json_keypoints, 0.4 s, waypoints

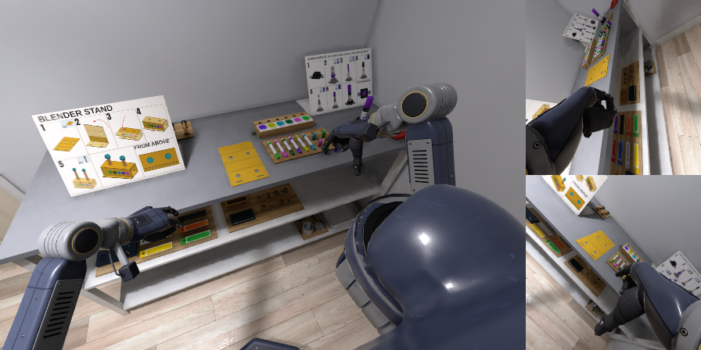R 341 -470 258, 0 0 -100, 100 0 0, 72, tips 15 -12 123, 15 105 124, 6 43 75, -10 40 66, -22 39 60. L 498 13 99, 21 1 -98, -27 96 -5, 0, tips 27 -76 98, 21 -102 125, 5 -40 64, -13 -113 120, -14 -29 69. Base. Head -35 46. Camera 99 -47 654, 57 -39 -72, -57 -82 0
{"right": {"points": [340.8, -470.0, 378.2, 294.7, -469.8, 258.3, 386.4, -469.8, 258.1], "thumb": [15.1, -12.3, 123.0], "index": [15.2, 105.4, 123.7], "middle": [6.1, 43.4, 74.7], "ring": [-9.8, 39.9, 66.0], "little": [-21.5, 38.5, 59.8]}, "left": {"points": [473.5, 11.9, 215.9, 495.7, 22.7, 98.0, 501.2, 3.5, 99.0], "thumb": [27.3, -76.4, 98.1], "index": [21.0, -102.3, 125.3], "middle": [5.3, -40.0, 63.6], "ring": [-13.2, -112.8, 119.9], "little": [-14.2, -28.8, 69.4]}, "base": [0.0, 0.0, 0.000], "head": [-0.607, 0.806]}

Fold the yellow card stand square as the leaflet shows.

{"right": {"points": [340.7, -470.0, 377.8, 294.8, -469.9, 257.9, 386.4, -469.9, 257.8], "thumb": [14.9, -12.0, 123.1], "index": [15.1, 105.6, 124.2], "middle": [6.2, 43.4, 74.6], "ring": [-9.5, 40.3, 66.9], "little": [-20.9, 38.4, 60.6]}, "left": {"points": [437.2, 16.9, 200.0, 452.3, 8.9, 80.8, 456.7, -10.2, 84.4], "thumb": [27.4, -76.4, 98.0], "index": [21.1, -102.7, 125.2], "middle": [5.4, -40.0, 63.5], "ring": [-13.5, -112.9, 119.5], "little": [-16.5, -29.8, 66.7]}}
